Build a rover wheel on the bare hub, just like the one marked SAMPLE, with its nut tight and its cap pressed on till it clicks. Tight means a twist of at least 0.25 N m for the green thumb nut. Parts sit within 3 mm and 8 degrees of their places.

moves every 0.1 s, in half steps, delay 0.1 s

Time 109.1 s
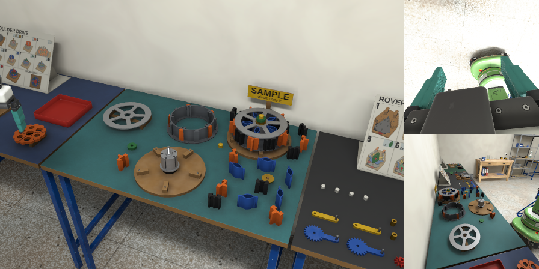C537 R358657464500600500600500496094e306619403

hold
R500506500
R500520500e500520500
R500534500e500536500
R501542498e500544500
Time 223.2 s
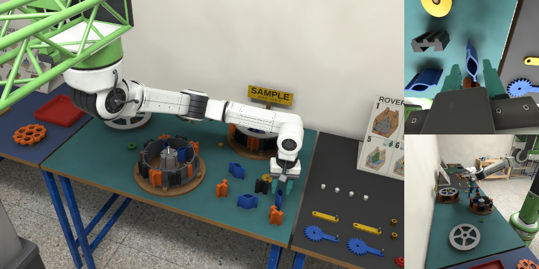C537 R570731471500600500599500489038e494662502

R500526500500500500473
R500512500
R498506499
hold
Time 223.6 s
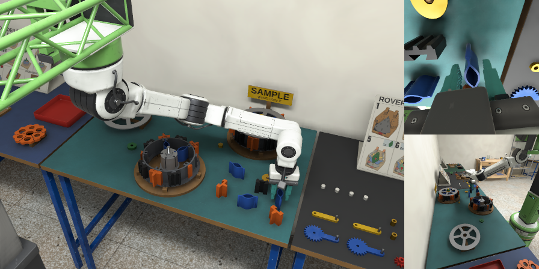C537 R570736471500600500599500489038e494664500

hold
hold
hold
hold
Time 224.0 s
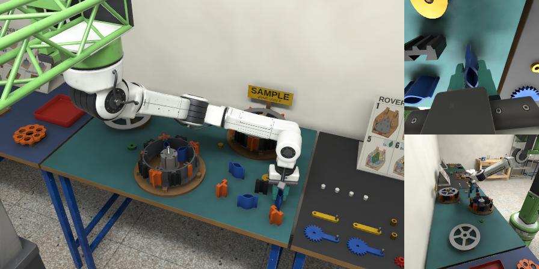C537 R570737471500600500599500489022e494664500

hold
R500482500
R500462500e500482514
R496432502e498472525
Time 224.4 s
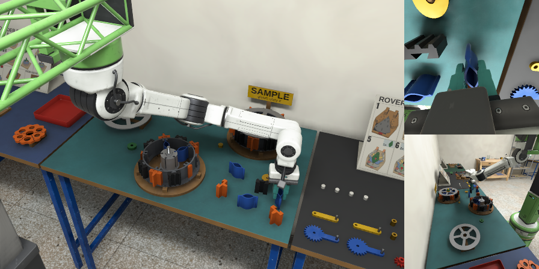C537 R570733471500600500599500489022e494663502

R486412503e492466533
R463402509499504502500e473468544
R434408516499506502500e452474555
R403432527500506500500e423490559
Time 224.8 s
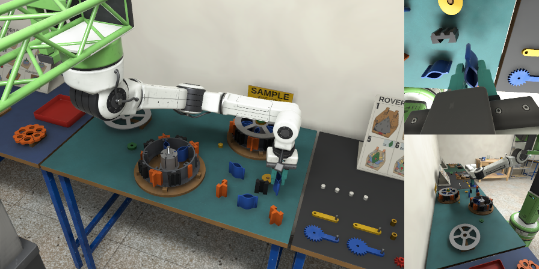C537 R562714473500600500599500487022e488656511

R383462533500508500500e402504557
R373484533499510502500e388512550
R370496534499510504500e383512543
R370500534501510503500e377510534
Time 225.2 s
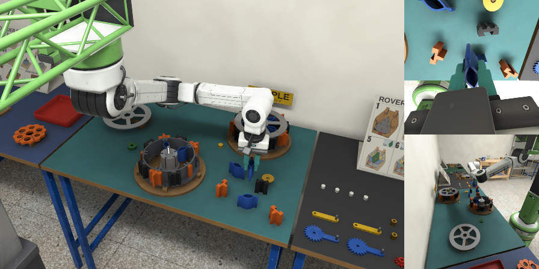C537 R540709480501600500598499481022e472657520

R370502534499510502500e370504526
R370500534499510502500e364498520
R371500535501510503500e362492512
R370502534501510503500e355486502
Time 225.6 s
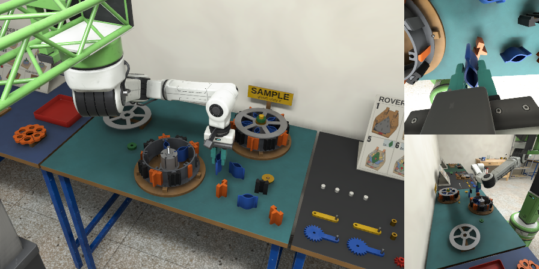C537 R510709488501600500596500474022e437658527

R370502534499510502500e350476492
R370500534499510502500e346466479
R371500535499510502500e346460465
R381504531500508500500e358456454
